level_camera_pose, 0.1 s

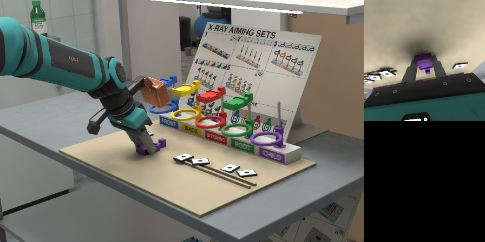R -114 521 1423, 35 88 31, -66 0 75, 38. Camera 545, -1 31 95, 100 4 0
R471630606535588531434500575038

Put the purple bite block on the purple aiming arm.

R471629606535588531434500575030
